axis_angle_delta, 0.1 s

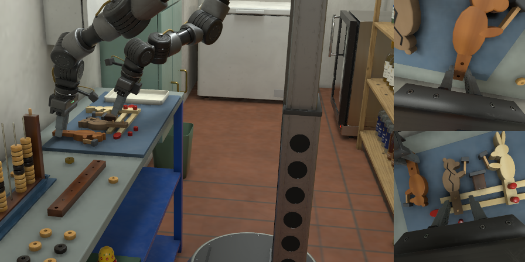R 480 75 79, 38 1 -92, 3 -100 0, 44. L 626 199 35, 20 1 -98, -3 100 0, 25. Base. Camera -49 1615 606, 16 -92 -35, -98 -17 1

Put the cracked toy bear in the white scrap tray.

right position: -0.3 0.5 0.0; rotation: 0.88 0.48 0.05 0.7; gripper: 4.8
left position: 0.0 -0.1 -0.1; rotation: 0.88 -0.21 -0.43 0.2; gripper: 0.0
base: 0.0 0.0 0.0
